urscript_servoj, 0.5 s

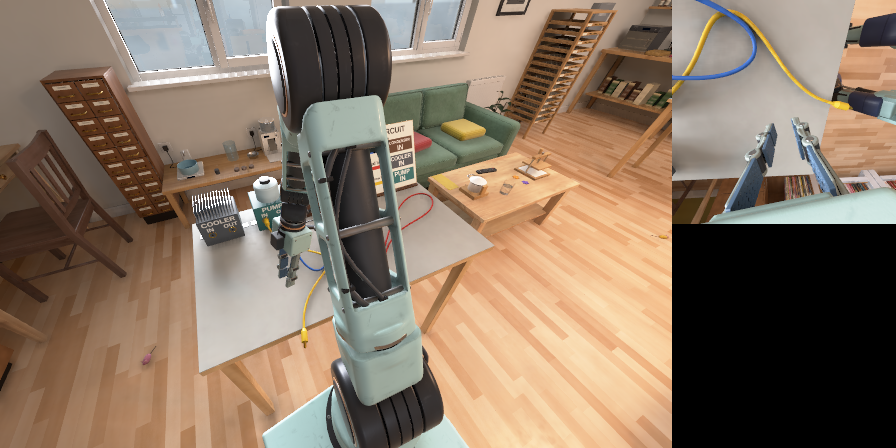R joints 10 25 0 121 22 40 -126, 420 -2 104, -3 24 -97, -99 -16 -1, 29. Torso joints 362. Base. Camera -10 92 703, 62 -38 -69, -52 -85 0
servoj([0.1704, 0.4386, -0.0049, 2.1200, 0.3770, 0.6954, -2.2070])
rq_move(202)
set_torso([0.362])
set_base([0.000, 0.000, 0.0000])

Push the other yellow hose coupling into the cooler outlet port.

servoj([0.1593, 0.3760, 0.0213, 2.2378, 0.2758, 0.6985, -2.4790])
